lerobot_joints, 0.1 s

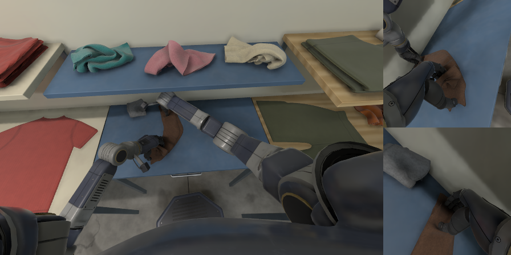R joints -11 49 -42 45 7 -56 41, 635 46 818, 0 0 -100, 99 11 0, 47, tips 15 15 124, 21 78 125, 4 77 125, -13 76 122, -28 78 109. L joints 92 29 -116 109 38 -58 -19, 388 114 820, 2 -2 -100, -70 72 -4, 69, tips 15 -6 124, 21 -89 125, 5 -91 124, -12 -87 122, -27 -89 109. Torso joints 617. Base. Head -10 58. Camera 101 -11 1463, 52 -9 -85, -17 -99 0
{"right_j1.pos": -11.3, "right_j2.pos": 49.4, "right_j3.pos": -42.1, "right_j4.pos": 44.6, "right_j5.pos": 7.2, "right_j6.pos": -56.3, "right_j7.pos": 41.2, "right_grip.pos": 49, "right_thumb_x.pos": 14.7, "right_thumb_y.pos": 15.1, "right_thumb_z.pos": 124.2, "right_index_x.pos": 20.8, "right_index_y.pos": 78.0, "right_index_z.pos": 124.7, "right_middle_x.pos": 4.3, "right_middle_y.pos": 76.7, "right_middle_z.pos": 125.1, "right_ring_x.pos": -12.6, "right_ring_y.pos": 75.8, "right_ring_z.pos": 121.5, "right_little_x.pos": -28.0, "right_little_y.pos": 78.1, "right_little_z.pos": 109.1, "left_j1.pos": 91.8, "left_j2.pos": 29.3, "left_j3.pos": -115.5, "left_j4.pos": 109.2, "left_j5.pos": 38.3, "left_j6.pos": -57.6, "left_j7.pos": -19.4, "left_grip.pos": 72, "left_thumb_x.pos": 14.9, "left_thumb_y.pos": -5.9, "left_thumb_z.pos": 124.1, "left_index_x.pos": 20.7, "left_index_y.pos": -89.1, "left_index_z.pos": 125.1, "left_middle_x.pos": 4.9, "left_middle_y.pos": -91.0, "left_middle_z.pos": 124.4, "left_ring_x.pos": -12.3, "left_ring_y.pos": -87.3, "left_ring_z.pos": 121.5, "left_little_x.pos": -27.4, "left_little_y.pos": -88.6, "left_little_z.pos": 109.4, "t1.pos": 616.9, "forward.pos": 0.0, "left.pos": 0.0, "turn_left.pos": 0.0, "pan.pos": -9.9, "tilt.pos": 58.1}

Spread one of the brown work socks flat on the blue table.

{"right_j1.pos": -11.6, "right_j2.pos": 49.9, "right_j3.pos": -42.0, "right_j4.pos": 43.6, "right_j5.pos": 7.5, "right_j6.pos": -55.7, "right_j7.pos": 41.0, "right_grip.pos": 40, "right_thumb_x.pos": 15.7, "right_thumb_y.pos": 27.1, "right_thumb_z.pos": 123.2, "right_index_x.pos": 20.8, "right_index_y.pos": 76.0, "right_index_z.pos": 124.7, "right_middle_x.pos": 4.3, "right_middle_y.pos": 75.7, "right_middle_z.pos": 125.1, "right_ring_x.pos": -12.7, "right_ring_y.pos": 73.3, "right_ring_z.pos": 121.6, "right_little_x.pos": -27.1, "right_little_y.pos": 75.5, "right_little_z.pos": 109.2, "left_j1.pos": 90.9, "left_j2.pos": 31.5, "left_j3.pos": -116.1, "left_j4.pos": 109.3, "left_j5.pos": 39.1, "left_j6.pos": -56.1, "left_j7.pos": -17.9, "left_grip.pos": 69, "left_thumb_x.pos": 14.9, "left_thumb_y.pos": -6.0, "left_thumb_z.pos": 124.1, "left_index_x.pos": 20.8, "left_index_y.pos": -88.0, "left_index_z.pos": 125.5, "left_middle_x.pos": 3.9, "left_middle_y.pos": -87.8, "left_middle_z.pos": 124.5, "left_ring_x.pos": -12.2, "left_ring_y.pos": -87.5, "left_ring_z.pos": 121.5, "left_little_x.pos": -27.6, "left_little_y.pos": -89.5, "left_little_z.pos": 108.9, "t1.pos": 617.0, "forward.pos": 0.0, "left.pos": 0.2, "turn_left.pos": 0.0, "pan.pos": -9.9, "tilt.pos": 58.1}
